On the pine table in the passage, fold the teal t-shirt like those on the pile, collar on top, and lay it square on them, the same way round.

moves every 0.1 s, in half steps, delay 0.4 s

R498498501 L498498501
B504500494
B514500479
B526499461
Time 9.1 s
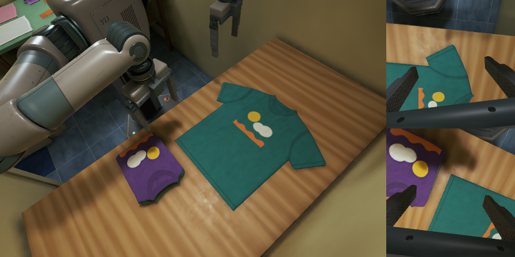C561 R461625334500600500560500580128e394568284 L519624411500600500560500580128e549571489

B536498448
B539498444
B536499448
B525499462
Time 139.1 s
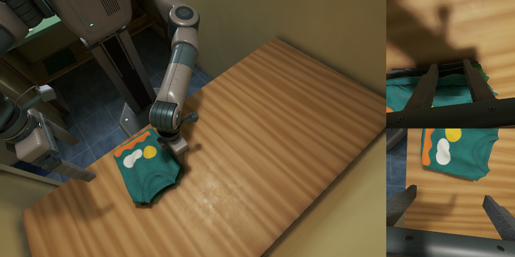C561 R412613291508600499563494422128e328571308 L469668312493600494562500421048e483592400

L509456525500502500515
L502438523499504498500
L496424526498504496526
L491414524500504496500
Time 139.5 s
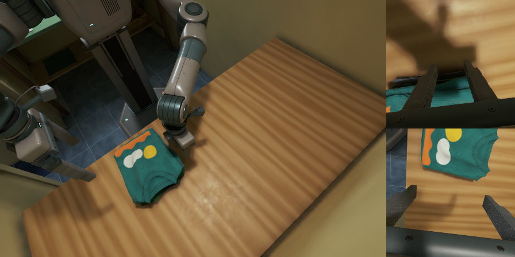C561 R412613291508600499563494422128e328571308 L474666316494600494561499421051e490592405

L486410522500504496530
L479406516499506494500
L475402513499506494512
L469400510499506492500
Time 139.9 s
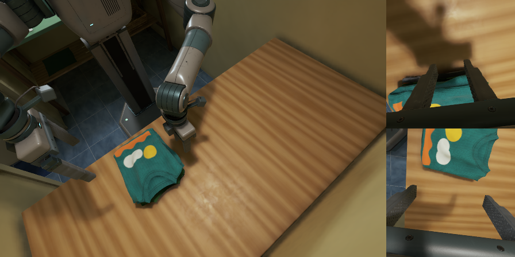C561 R412613291508600499563494422128e328571308 L475657320495600494560498420059e496588408

L468402508499506494508
L467408509499506494500
L468414508498506495507
L468422506498506495500
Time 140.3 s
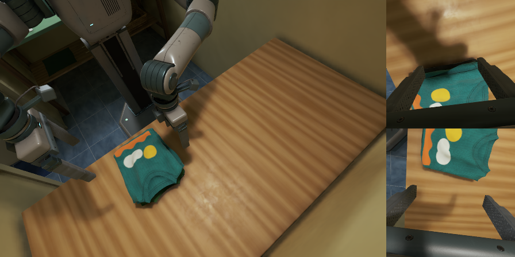C561 R412613291508600499563494422128e328571308 L472642323498600493558496419101e499579408

L469428505500506496505
L471436504500506496500
L473440503500506496504
L473448503
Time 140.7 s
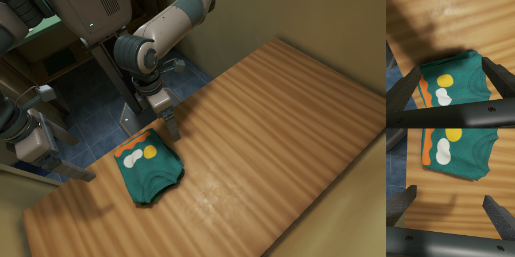C561 R412613291508600499563494422128e328571308 L466626323502600492555493417116e497569407

L475452503500504496503
L479458503500504496500
L482464504
L488476503
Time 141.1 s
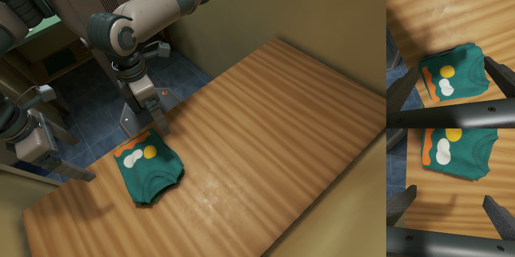C561 R412613291508600499563494422128e328571308 L461615324504600492552491415125e494562405

L495488504500502500500
hold
hold
hold
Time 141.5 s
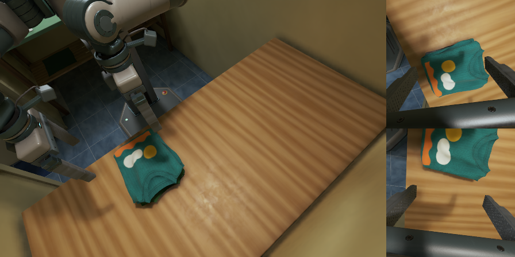C561 R412613291508600499563494422128e328571308 L457607323507599492549490414128e491557403

hold
hold
hold
hold
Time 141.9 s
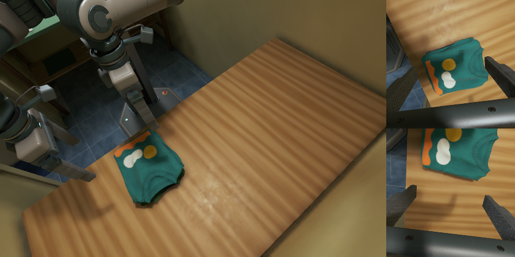C561 R412613291508600499563494422128e328571308 L457606323507599492548490413128e490556403

hold
hold
hold
hold
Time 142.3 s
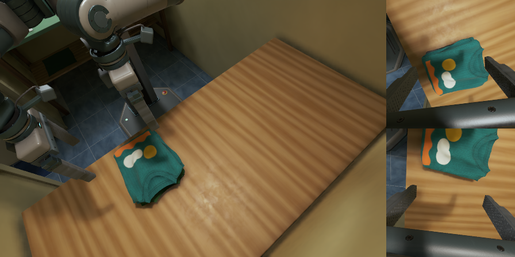C561 R412613291508600499563494422128e328571308 L457606323507599492548490413128e490556403

hold
hold
hold
hold
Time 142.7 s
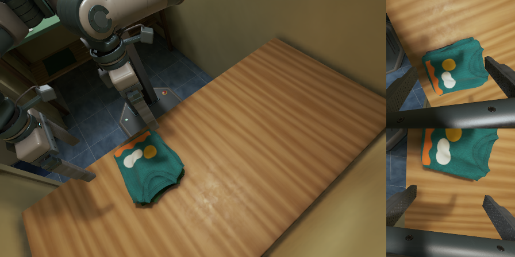C561 R412613291508600499563494422128e328571308 L457606323507599492548490413128e490556403

done
